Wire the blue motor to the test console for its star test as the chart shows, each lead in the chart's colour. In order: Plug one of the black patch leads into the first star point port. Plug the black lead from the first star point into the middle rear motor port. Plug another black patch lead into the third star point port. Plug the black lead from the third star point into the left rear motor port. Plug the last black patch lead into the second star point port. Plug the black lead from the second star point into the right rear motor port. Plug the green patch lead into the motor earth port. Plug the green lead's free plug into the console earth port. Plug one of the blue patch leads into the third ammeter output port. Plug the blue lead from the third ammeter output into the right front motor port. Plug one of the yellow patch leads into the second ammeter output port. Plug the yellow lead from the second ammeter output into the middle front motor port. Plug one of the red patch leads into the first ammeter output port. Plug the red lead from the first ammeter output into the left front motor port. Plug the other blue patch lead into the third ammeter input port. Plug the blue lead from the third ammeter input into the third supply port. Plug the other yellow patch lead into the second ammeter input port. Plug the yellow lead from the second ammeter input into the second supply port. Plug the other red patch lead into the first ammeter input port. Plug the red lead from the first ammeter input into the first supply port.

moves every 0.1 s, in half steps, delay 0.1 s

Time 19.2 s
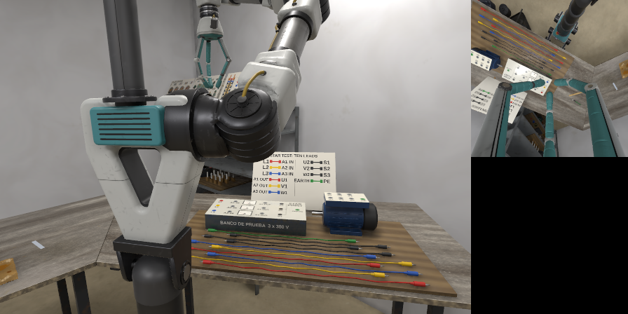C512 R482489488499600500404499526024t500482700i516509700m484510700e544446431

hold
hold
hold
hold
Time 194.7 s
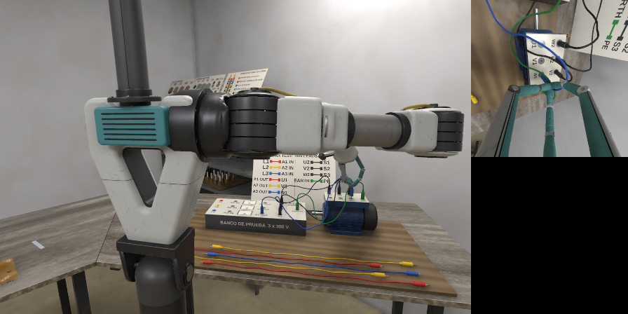C512 R612587512535586538558448563000t500499699i504504701m495504701e599520393

hold
hold
hold
R494512494t500537479i452471466m548471466
R490520490t500539478i450470464m550470464
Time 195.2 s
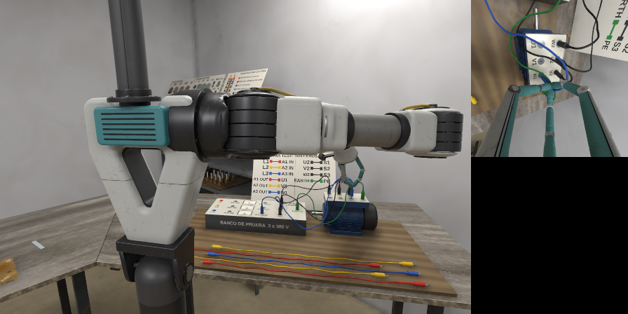C512 R612587512535585538558448563000t500499699i504504701m496504701e599520393

R490530490i450470463
R490532490m550469463
R494534492i450469463
R496532494
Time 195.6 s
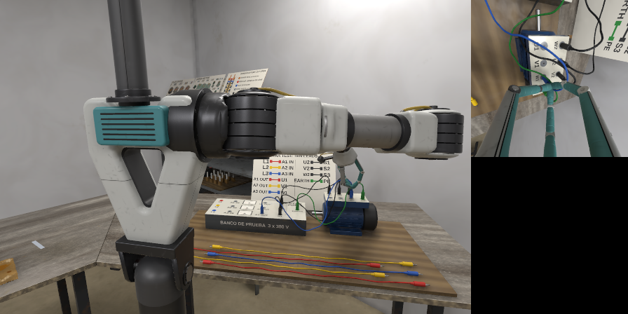C512 R611590511535585539558448562000t500501698i504505700m496505701e599521392

R496526496
hold
hold
hold
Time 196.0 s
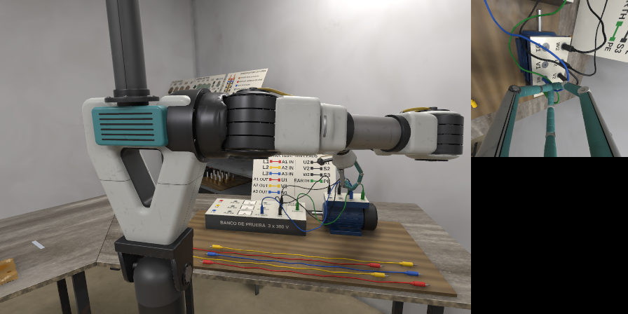C512 R611591511536585540558447562000t500502697i504506700m496506701e599522392

hold
R500510498
R502498500
R502490502
R502488502t500535480i451468464m549468464
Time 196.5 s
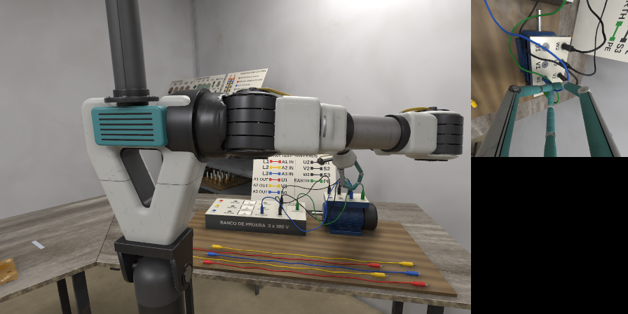C512 R611590511535585539558447562000t500502697i504505701m496506701e599522393

R500492500t500525487i462475475m538475475
R498496498t500503497i487490491m513490491
Rt500487501i506501498m494501498
R494496496t500494502i501499499m499499499
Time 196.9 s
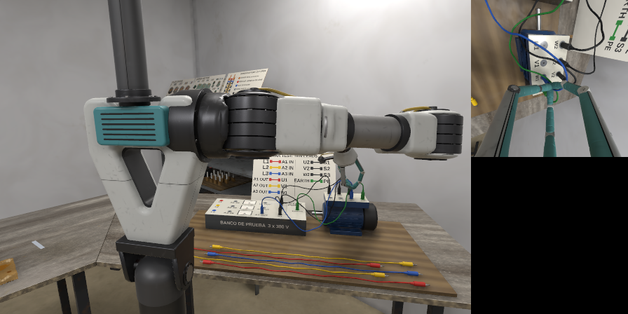C512 R612590511535586538558448563000t500495697i506503699m494503699e599521393

R488482490t500492502i505503500m495503500
R482462482t500491501i509506501m491505501
R467434471498502502500t500491500e506476482
R451414459498504506500e507468474
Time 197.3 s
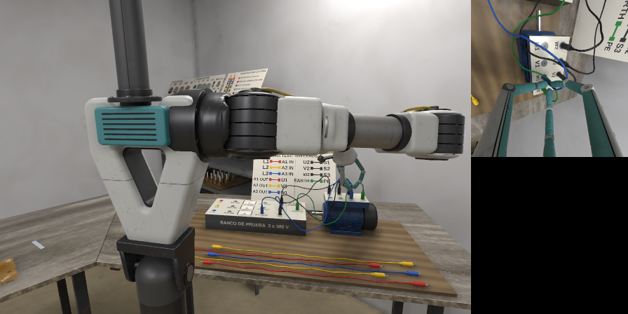C512 R610587510535586538558448563018t500485699i513508699m487507699e600520391

R427412454494510516500i501501500
R405426452493516528500
R389460454489522536500
R379492463487524540500
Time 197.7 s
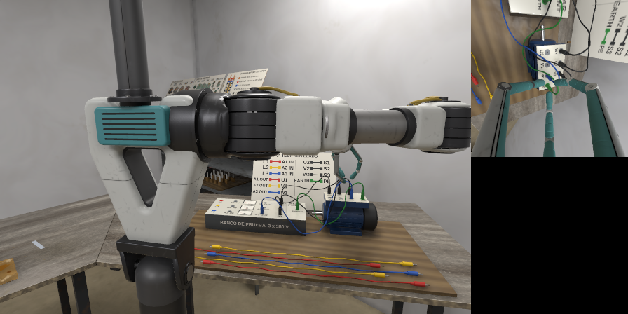C512 R599575503529589534566455560024t500482699i516509700m484509700e600515389

R375516469485524542500
R377532475485526542500
R381540477485526544500e495506524
R386544481485526544500e496508516
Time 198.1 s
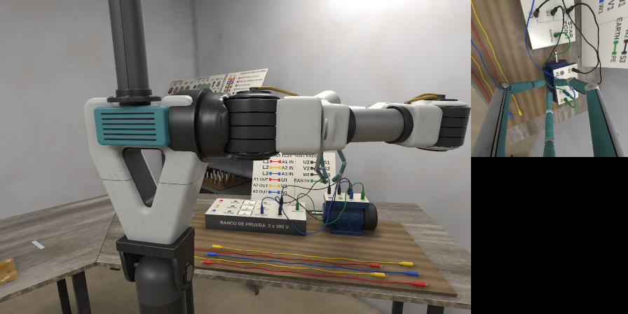C512 R579578497512596525581476553024t500482699i516509700m484509700e599516393

R390544480487526544500e496506514
R390544482487526544500
R392544482487526544500
R394544482487524542500
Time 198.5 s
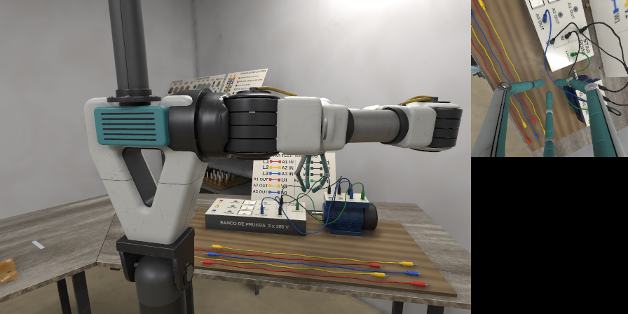C512 R561586494492598517591500541024t500482699i516509700m484509700e599517396

R394544482487524542500
R394542480487524542500
R392542480487526544500
R392542480487526544500
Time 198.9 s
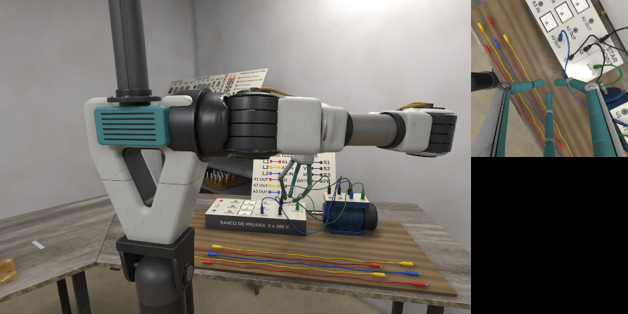C512 R543593491472595513593524528024t500482699i516509700m484509700e598521397

R389542478487526544500
R387542478487526544500
R387546478487526544500e496534494
R385550479487526544500e496534494
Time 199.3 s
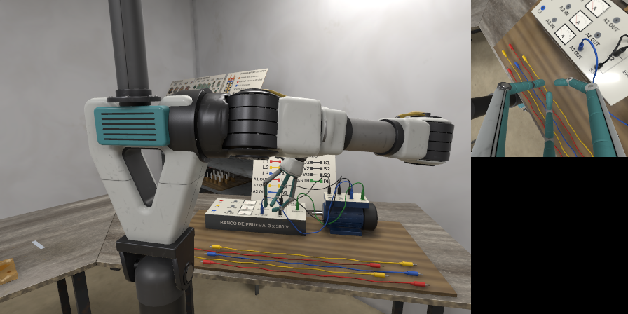C512 R522600488449585512586550511024t500482699i516509700m484509700e597527397

R385558477487526542500
R383564477487526542500
R385576479487524542500
R394586480489524540500
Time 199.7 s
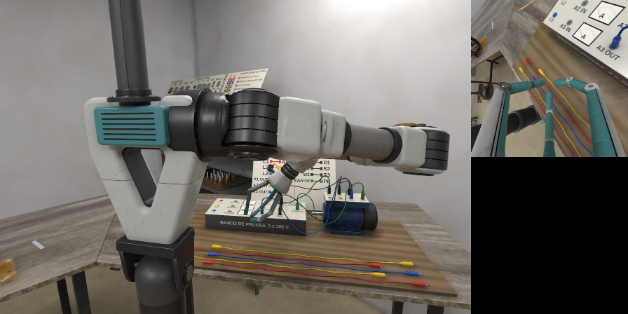C512 R506608485434574513575566497024t500482699i516509700m484509700e596534397

R412588486491518530500
R432584490494512520500
R454570495
R470556497
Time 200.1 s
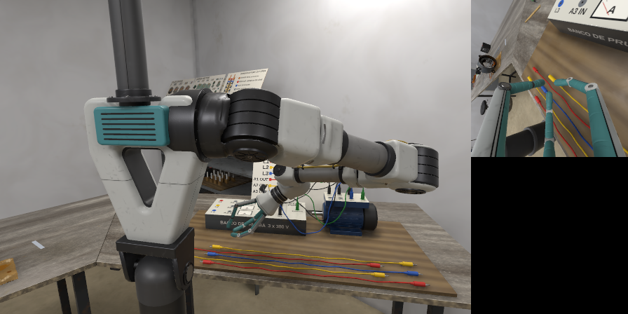C512 R492621483424563516562577487024t500482699i516509700m484509700e592544399

R484534498
hold
hold
hold
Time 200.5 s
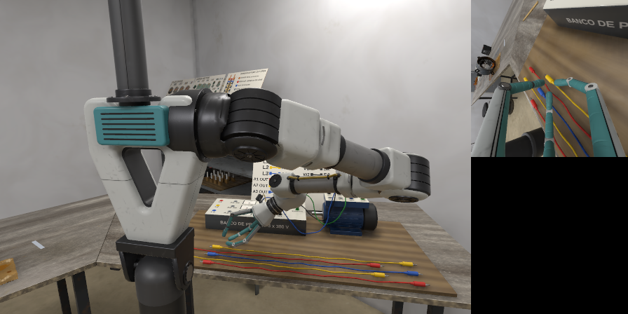C512 R489626483424563517561578486024t500482699i516509700m484509700e591546400

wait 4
R488506502t500502500i498498500m503499500
R480516504500498500500t500502499i497498499m504498499
R476524507500496500500t500509497i489493496m512494496
R478526506t500499500i499500500m501500500
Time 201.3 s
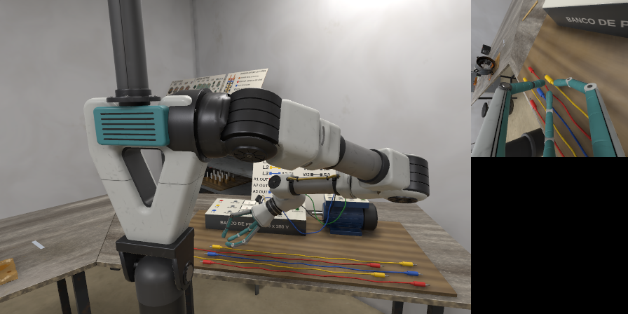C512 R488628484424563517561578487018t500484699i513508699m487507699e590548402

R486524502t500505499i493496498m507496498
R492524500500498498500t500498502i504502502m495502502
R496522498t500503500i495497499m504497499e496504506
R496520498t500498501i505503502m495503502
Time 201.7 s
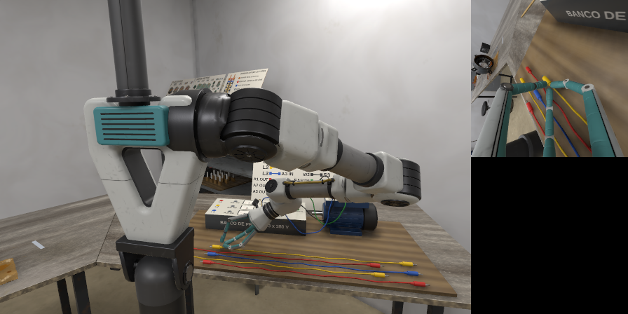C512 R486632484424563515562578487010t500487699i509505698m491505698e588550404

hold
Rt500498501
R498502498
Rt500502500i499501501m501501501
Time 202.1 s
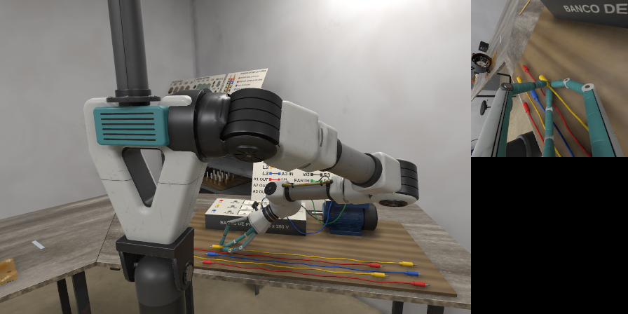C512 R486634485424563515562578488012t500486700i510505699m490505699e588550404

Rt500505500i497500501m503500501
Rt500505500i497500501m503500501
Rt500505500i496499500m504499500
Rt500505500i496499500m505499500
